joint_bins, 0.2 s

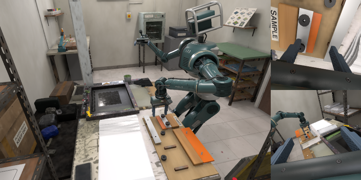R joints 45 41 -1 91 -55 88 -42, 467 -229 375, 7 99 -7, 100 -8 -5, 110. L joints 43 93 -52 120 87 -81 -44, 329 415 89, 0 0 -100, 96 29 0, 67. Torso joints 364. Base. Camera 406 1254 701, 7 -88 -47, -100 -7 -2

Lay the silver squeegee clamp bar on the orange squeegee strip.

128 128 128 128 128 128 128 255 138 86 137 104 113 99 134 155 128 128 128 128
